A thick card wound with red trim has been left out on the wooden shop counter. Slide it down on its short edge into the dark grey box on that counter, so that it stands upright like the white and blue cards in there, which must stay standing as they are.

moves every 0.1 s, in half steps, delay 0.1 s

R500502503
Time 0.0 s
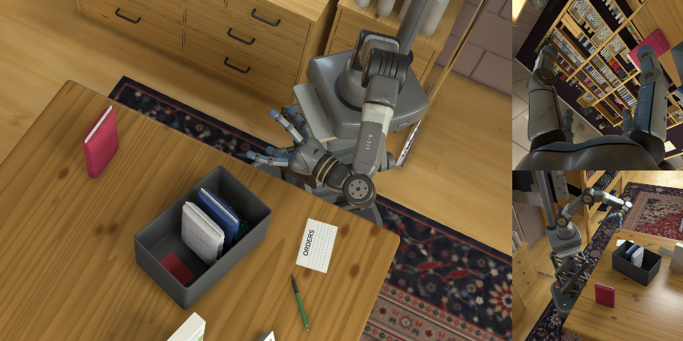C560 R543836465422508562438504422126t500427623i572500623m500572623r428500623e603814493

Ri502500499r498500499
Ri509500496r491500496
Ri512500494r488500494
Ri519500488r481500488
Ri515500490r485500490
Ri511500492r489500492
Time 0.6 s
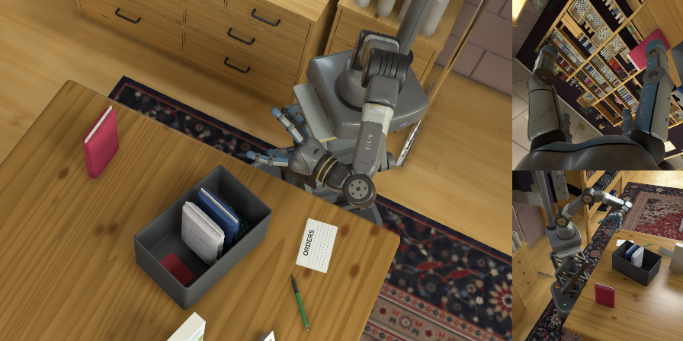C560 R543836465422508562438504422126t500427623i584500618m500572623r416500618e603814493

Ri507500495r493500495
hold
hold
R498496501
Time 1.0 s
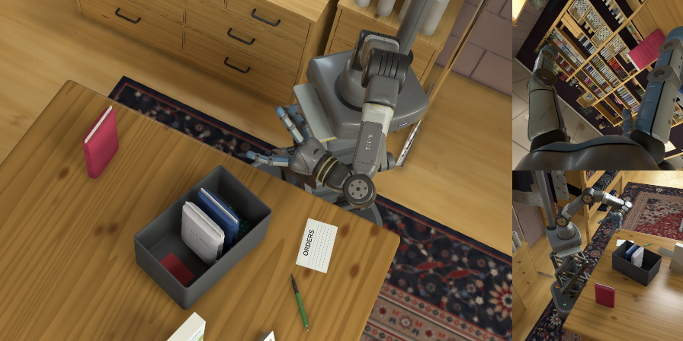C560 R543836465422508562438504422126t500427623i596500609m500572623r404500609e603814493

R498482501e501480502
R500466503e501462502
R498454504e500452503
R498454504e500454503
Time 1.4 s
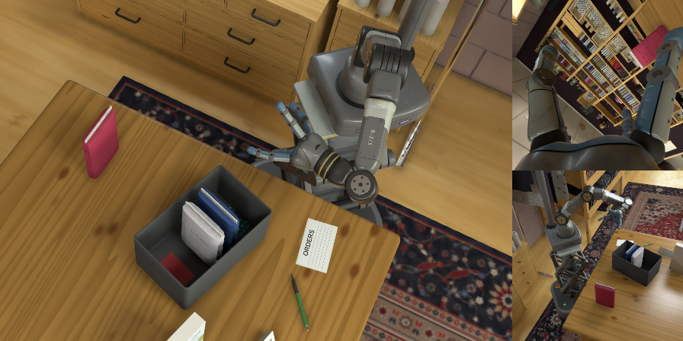C560 R543830465422508562438504421126t500427623i595500610m500572623r405500610e603810494

R500458503e501456502
R500462503e500458500
R498468501e500460500
R498480501e500464497
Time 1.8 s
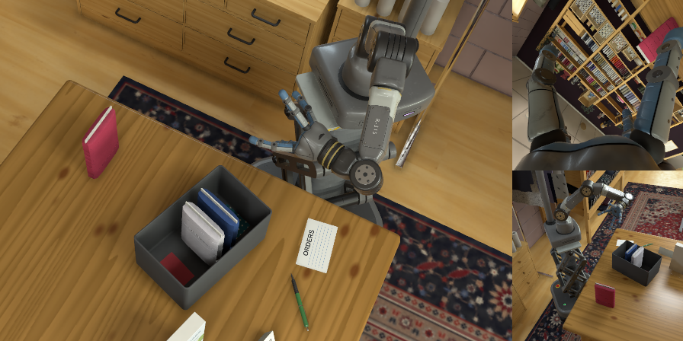C560 R543820465422508562438504422126t500427623i595500610m500572623r405500610e603800494

hold
hold
R500504503
hold
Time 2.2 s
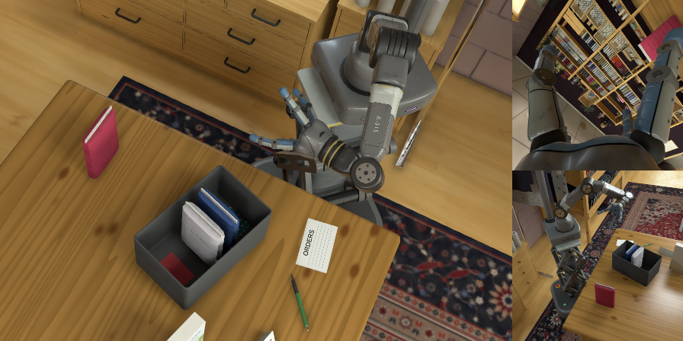C560 R543818465422508562438504422126t500427623i595500610m500572623r405500610e603796493

hold
R490504506497500500500t500509500m500490500
R475510511494502500500t500512500m500488500
R462516517485504498500t500511500m500489500
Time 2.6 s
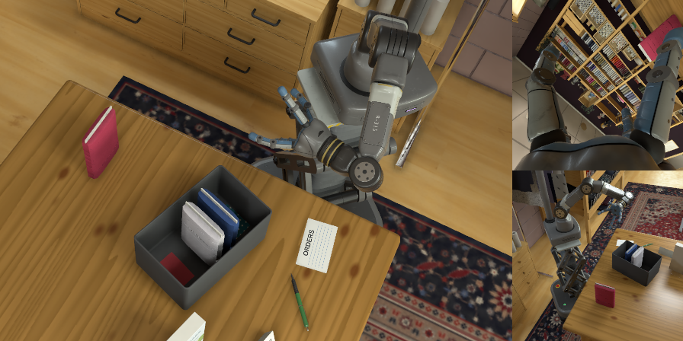C560 R542819465422509562438503422121t500432624i595500610m500567624r405500610e602796493

R452522521473506497500t500508499m500490499
R446522523460510497500t500507500m500490500
R443522523451514495500t500506500m500489500
R442524524445514495500t500506500m500488500
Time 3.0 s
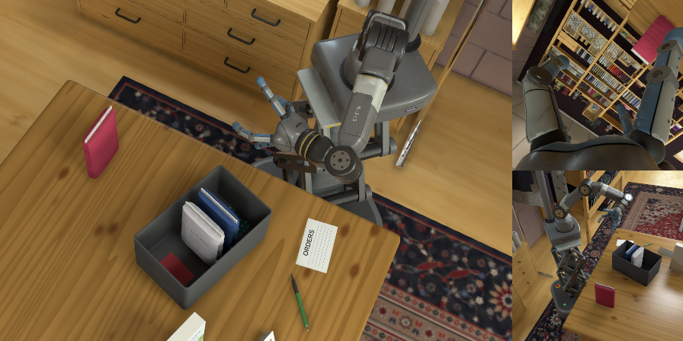C560 R531824469426525563433486427097t500444623i595500610m500554623r405500610e597796495

R440526526442514495500t500506500m500489500
R440526529442516495500t500507500m500495500
R440524529442516495500t500508500m500495500
R439526527442514495500t500508500m500496500
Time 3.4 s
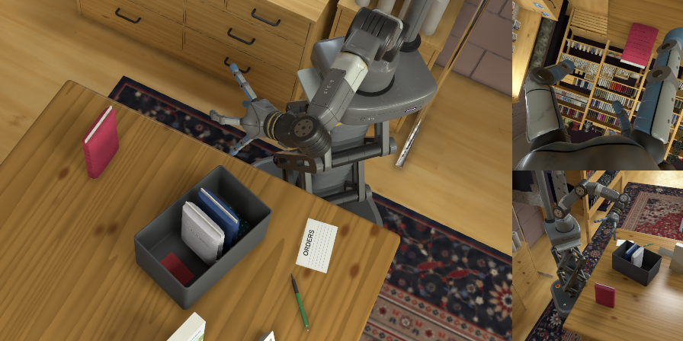C560 R518830475435553554424461448079t500452623i595500610m500544623r405500610e591793501

R439526527442514495500t500507500
R441526527442514495500t500505499i501500499m500487498r499500499
R441526527442514495500t500503500m500499500
R440528529442514495500i502500498r498500498
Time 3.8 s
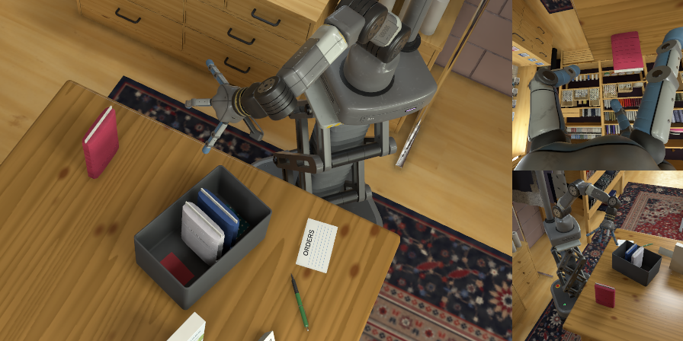C560 R507835479442573536419448473066t500459623i595500610m500538623r405500610e585790510

R440528529442514495500
R441528527442514495500
R443530526442514495500
R443530526442514495500
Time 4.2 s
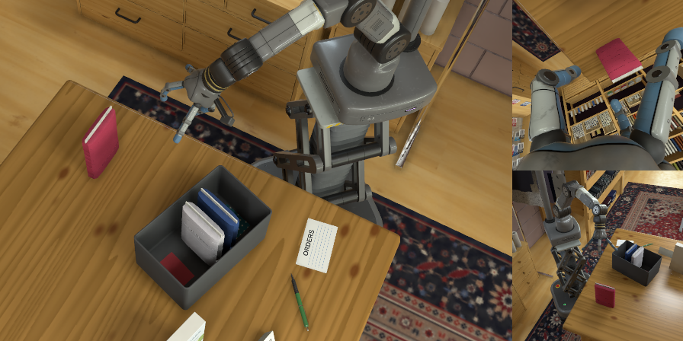C560 R493841484447585507415447507065t500461623i595500610m500539623r405500610e579788519

R443530526442514495500
R443530526442514495500
R444530525444514493500
R446528523445514495500
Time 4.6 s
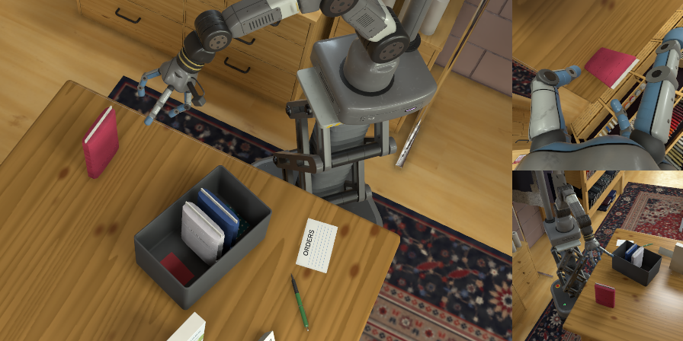C560 R480847489450583475416460537066t500461623i595500610m500539623r405500610e572790527

R449526521446514496500
R450526519449514497500
R450526519451512495500
R449526521458510497500
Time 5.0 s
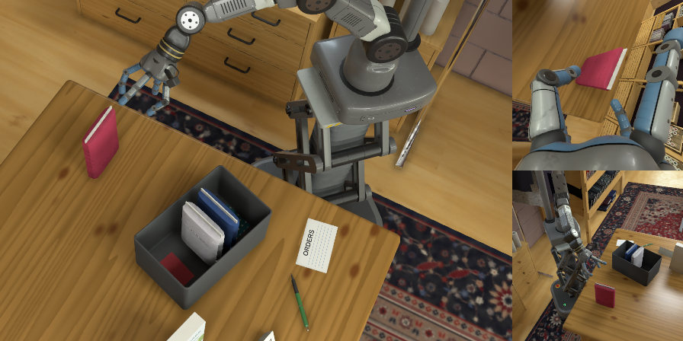C560 R467853494448568448421485560066t500461623i595500610m500539623r405500610e563797533

R450524519465510499500
R462520514479506500500
R477514510492502499500
R490506504
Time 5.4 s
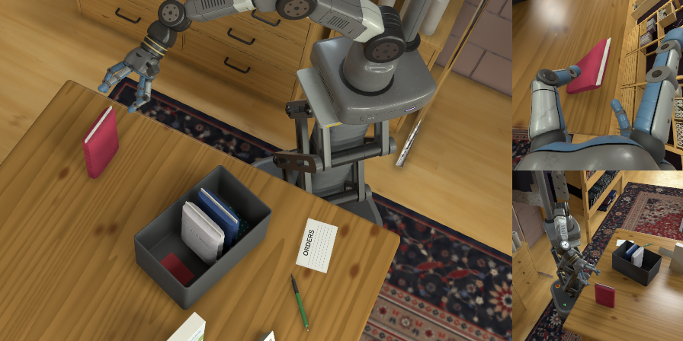C560 R458857498446557438424499566066t500461623i595500610m500539623r405500610e554807538

R500502500
hold
hold
hold
hold
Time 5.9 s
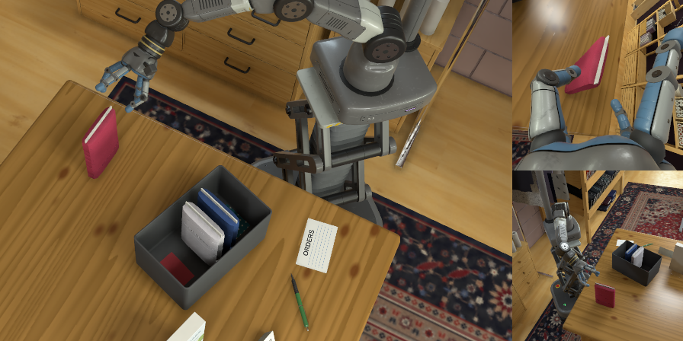C560 R456857498446556438425500566066t500461623i595500610m500539623r405500610e553809538

R503502500
hold
R503502500
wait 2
R498506494
R492512488
R484522479
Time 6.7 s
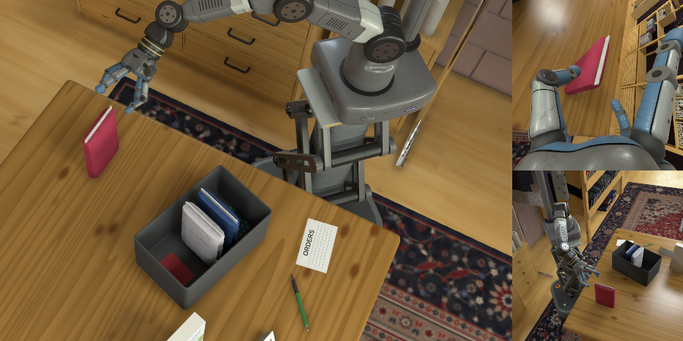C560 R456858498446556438425500566066t500461623i595500610m500539623r405500610e553810538

R479530473500502503500
R478532469
R482528468
R489520475
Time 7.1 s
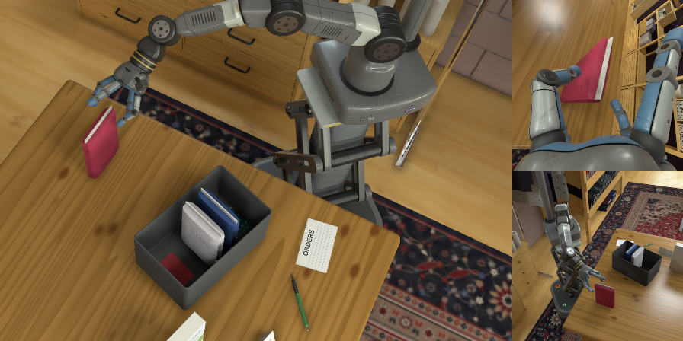C560 R451864491445556438425500566066t500461623i595500610m500539623r405500610e549818535

R494514484
hold
hold
hold
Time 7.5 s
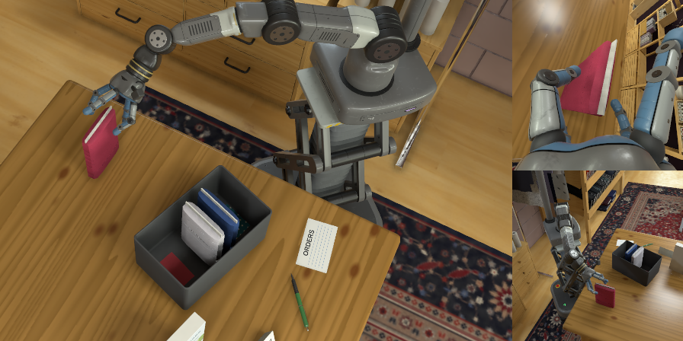C560 R449866488445555438425500566066t500461623i595500610m500539623r405500610e548824533

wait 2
Rt500505500i502500498m500495500r498500498
hold
Rt500505500m500495500
Rt500505500m500494500
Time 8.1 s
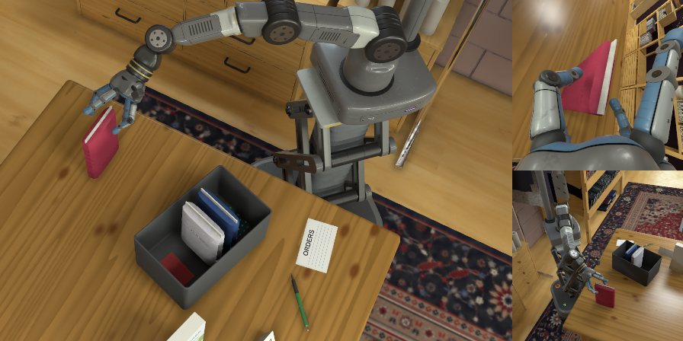C560 R449866489445555438425500566058t500465623i594500610m500536624r406500610e548824533

Rt500505500i502500498m500494500r498500498
Rt500505500m500494500
Rt500505500m500494500
Rt500505500m500494500
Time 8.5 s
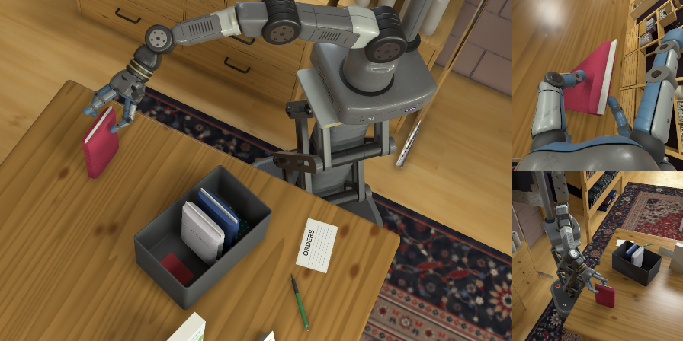C560 R449866489445555438425500566046t500470623i594500610m500530624r406500611e548824533

Rt500505500m500494500
Rt500505500m500494500
Rt500506500m500494500
Rt500501500m500496500
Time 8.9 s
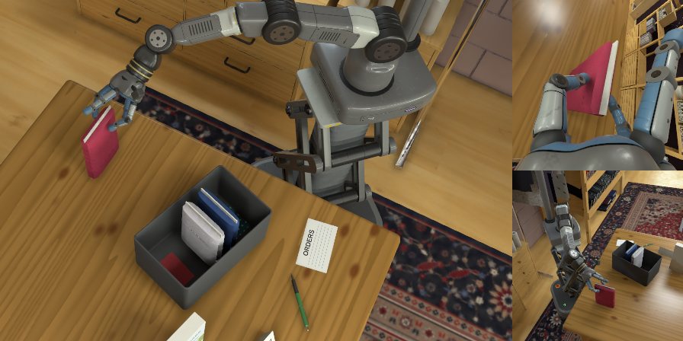C560 R449866488445555438425500566035t500476624i594500611m500524624r406500611e548824533

Rt500508496i501500499m500487494r499500499
Rt500517491i499500501m500475486r501500501
Rt500524487i496500503m500468480r504500503
Ri494500504m500470481r505500504
R503496500i494500504r506500504
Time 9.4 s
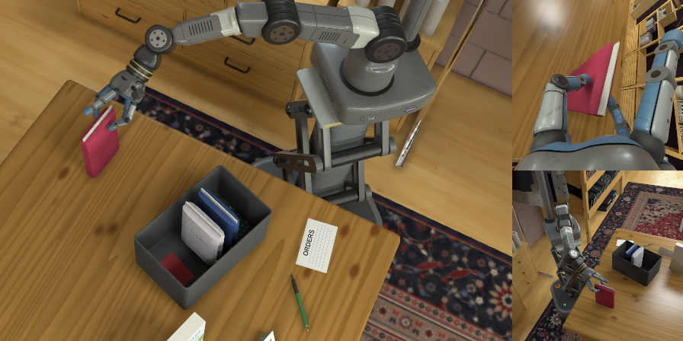C560 R449866488445555438425500566030t500477623i592500612m500521623r408500612e548824533

R506486500i494500504r505500504
R517482501500496500500i494500504r506500504
R533486501500488500500
R544494502500478500500i494500503
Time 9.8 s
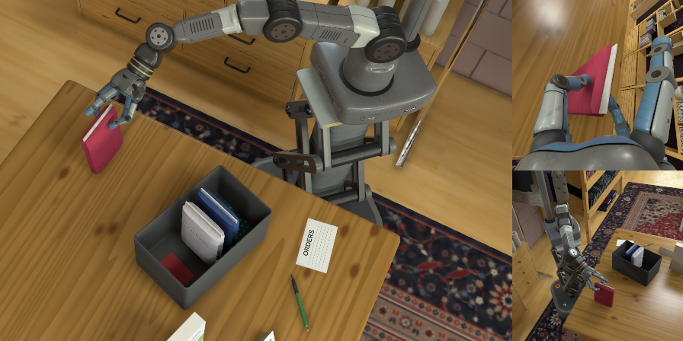C560 R451864488445556437424500565030t500478623i585500617m500521623r414500617e549821533

R547498502500470500500
R549500502499466498500i496500502r502500501
R552500502499464498500i495500502
R551500501500464500500i496500502r503500501
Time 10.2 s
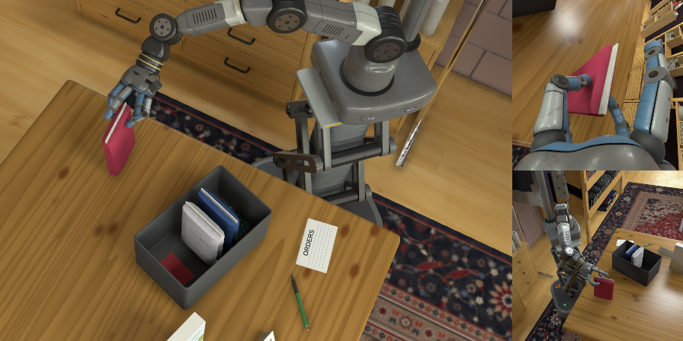C560 R461863488459556428413500549030t500478623i579500620m500521622r417500619e550816536

R547502502500466500500
R544504502499470498500r503500501
R544506502499478498500r504500502
R535510501500486500500
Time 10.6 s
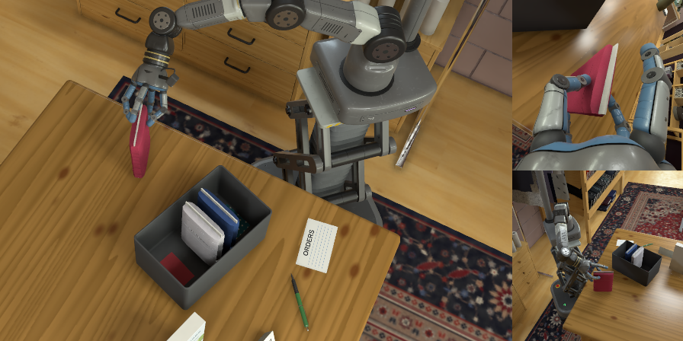C560 R470863488476556420404500528030t500478623i576500622m500521622r420500620e550817538

R521518500500492500500
R510518499
hold
hold
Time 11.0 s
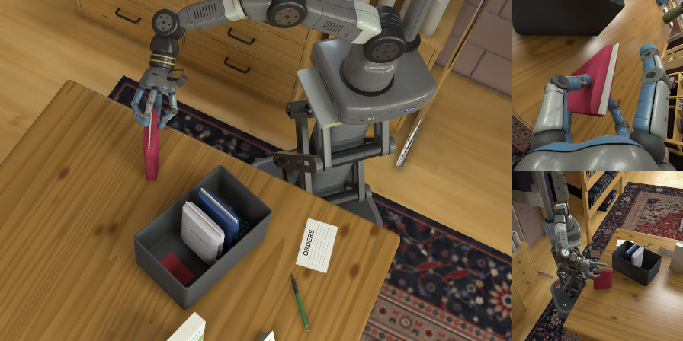C560 R476866488484556418402500519030t500478623i575500622m500521622r424500622e550815539

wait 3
Rt500512495m500484493
Rt500499500m500499500
Rt500498500m500502500
Rt500496500m500504500
Rt500491500i506500497m500511500r494500497
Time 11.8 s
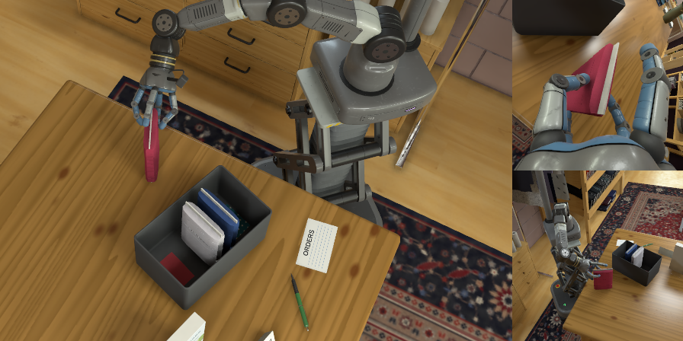C560 R476866488484556418402500519033t500475623i575500622m500522623r424500622e550815539

Rt500476499i513500493m500524500r488500493
Rt500469500i516500490m500532500r488500493
Rt500465500i512500492m500538500r489500493
Ri509500493m500528500r490500493
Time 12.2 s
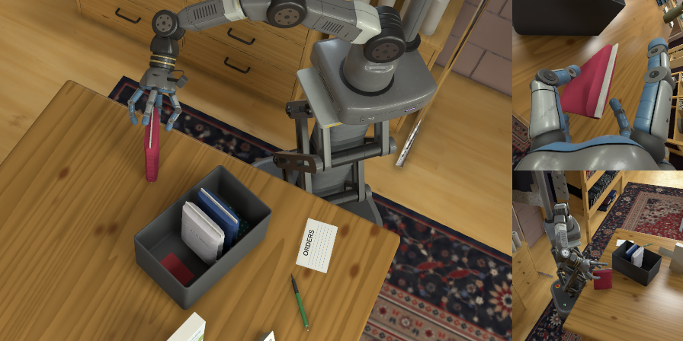C560 R476867488484556419402500519075t500454623i586500617m500542624r415500617e550815538

Rt500487500i506500495m500519499r493500494
Rt500495500r495500496
Rt500496500i503500498
hold
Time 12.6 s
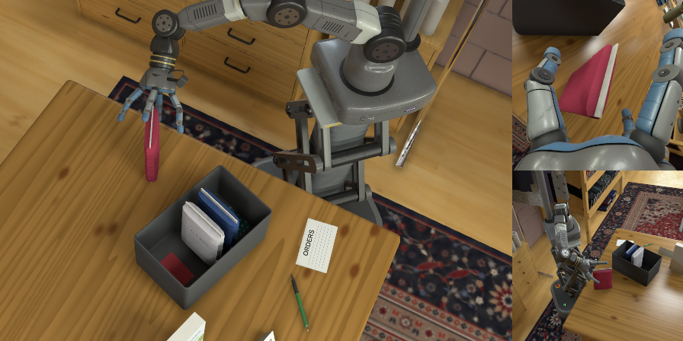C560 R476867488484556418402500519126t500430624i594500610m500572623r406500610e550815538

hold
R502498506
R502492514
R501482528
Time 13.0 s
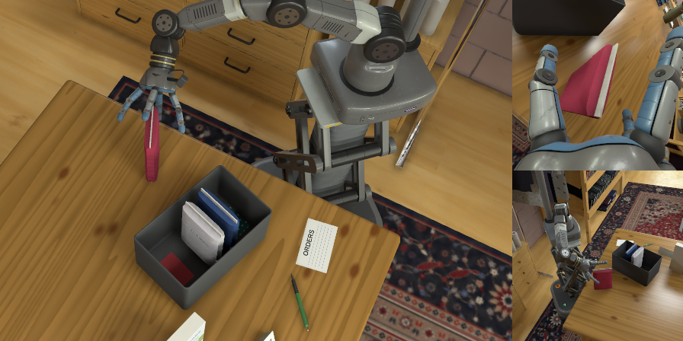C560 R476866488484556418402500519126t500427624i596500608m500573623r404500609e550815539

R501470547
R501468547502508499500
R504474531505522493500
R509482511508530491500
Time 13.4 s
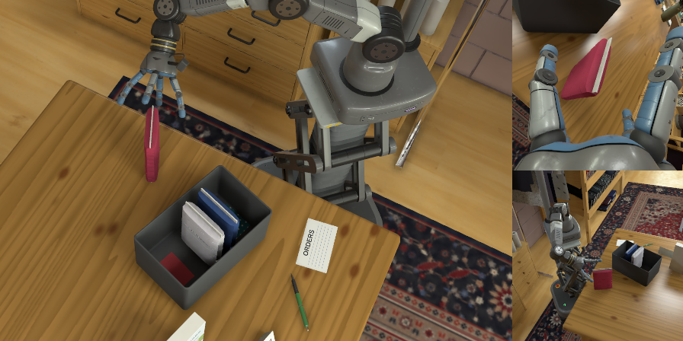C560 R476861496484556419402500520126t500427624i596500609m500573623r404500609e552811543

R512488495509534492500
R511492485509534492500
R511496482509534489500
R508496482509534489500
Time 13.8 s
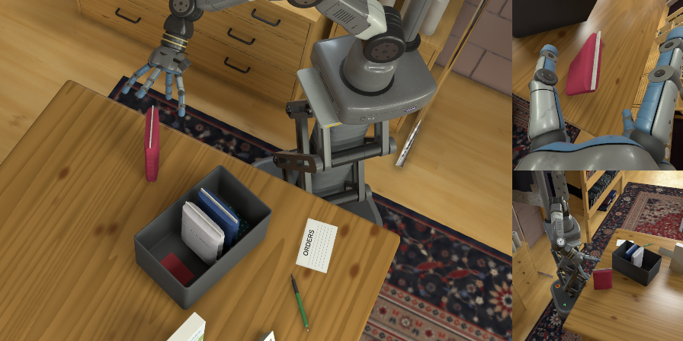C560 R477857497467562429411505545126t500427624i596500609m500573623r404500609e560799540

R508496482509534492500
R508498482509534492500
R511498482509534489500
R510498484509532489500
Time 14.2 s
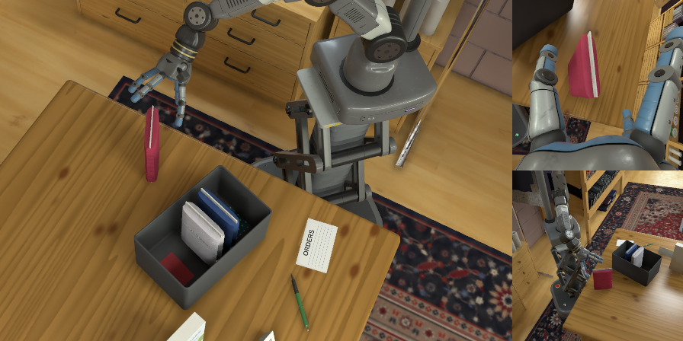C560 R478857494457568441424507564126t500427624i596500609m500573623r404500609e567793536

R507498483508532491500
R508498485508532491500
R508498485509530492500
R507498486509528492500
